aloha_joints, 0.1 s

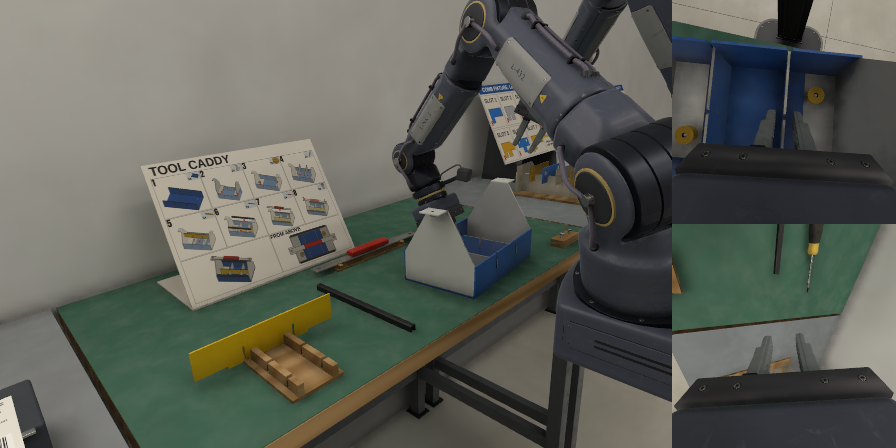R joints -57 47 -95 115 62 38 11, 481 -324 1068, 48 -14 -86, 86 23 45, 31. L joints -34 65 -28 81 18 71 14, 424 33 894, -47 -5 -88, -11 99 1, 22. Torso joints 575. Base. Camera -103 781 1253, 74 -60 -30, -65 -76 -6
[-0.589, 1.140, -0.492, 1.422, 0.319, 1.233, 0.242, 0.20, -0.999, 0.815, -1.654, 2.004, 1.082, 0.662, 0.194, 0.28, 0.575, 0.000, 0.000, 0.000]

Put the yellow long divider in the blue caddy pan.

[-0.589, 1.126, -0.496, 1.400, 0.312, 1.267, 0.248, 0.20, -0.999, 0.815, -1.654, 2.004, 1.082, 0.661, 0.194, 0.28, 0.576, 0.000, 0.000, 0.000]
